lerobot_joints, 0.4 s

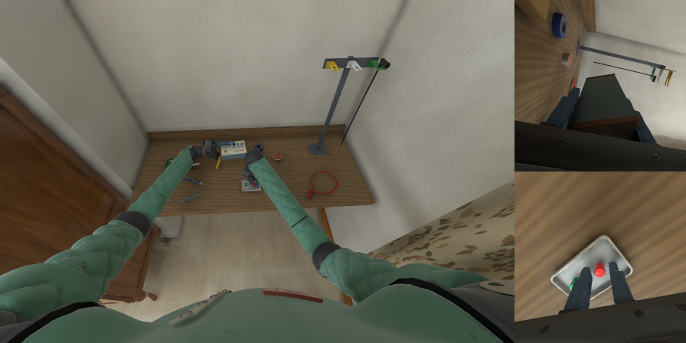R joints 19 4 -30 86 13 -99 56, 737 -25 24, 0 0 -100, -45 -89 0, 26. L joints 35 19 -34 52 128 -70 -15, 912 101 131, 12 -99 0, -1 0 100, 58. Torso joints 945. Camera 163 -3 898, 60 -4 -80, -6 -100 0
{"right_j1.pos": 19.0, "right_j2.pos": 4.3, "right_j3.pos": -29.6, "right_j4.pos": 85.5, "right_j5.pos": 12.7, "right_j6.pos": -98.8, "right_j7.pos": 56.3, "right_grip.pos": 24, "left_j1.pos": 35.1, "left_j2.pos": 18.7, "left_j3.pos": -34.2, "left_j4.pos": 51.9, "left_j5.pos": 128.4, "left_j6.pos": -70.3, "left_j7.pos": -15.1, "left_grip.pos": 53, "t1.pos": 944.9}

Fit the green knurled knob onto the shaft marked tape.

{"right_j1.pos": 20.1, "right_j2.pos": 2.9, "right_j3.pos": -30.0, "right_j4.pos": 86.2, "right_j5.pos": 12.2, "right_j6.pos": -100.9, "right_j7.pos": 57.2, "right_grip.pos": 24, "left_j1.pos": 35.2, "left_j2.pos": 18.6, "left_j3.pos": -34.1, "left_j4.pos": 51.7, "left_j5.pos": 128.6, "left_j6.pos": -70.5, "left_j7.pos": -15.1, "left_grip.pos": 44, "t1.pos": 945.1}
